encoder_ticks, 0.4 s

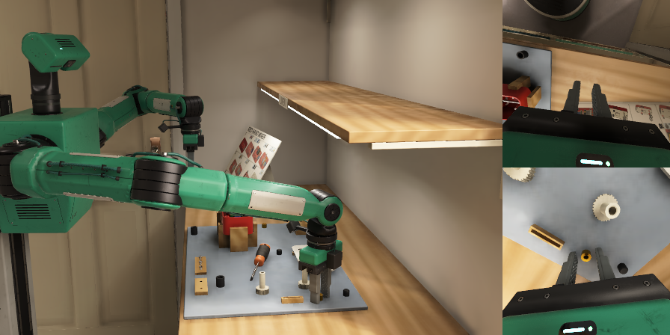R joints 94 32 -111 59 -77 75 -115, 755 -314 22, 0 1 -100, 65 76 0, 31. L joints 130 74 -120 132 -76 91 60, 401 339 179, -1 0 -100, -9 100 0, 20. Torso joints 608. Base. Camera 595 -1499 577, 0 98 -21, 100 -1 -1
3114,2415,782,2721,1176,2902,736,31,3532,2895,688,3552,1187,3079,2730,20,608,0,0,2048

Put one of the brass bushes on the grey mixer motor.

3123,2415,779,2725,1181,2907,736,0,3533,2895,688,3551,1188,3079,2730,20,607,0,0,2048
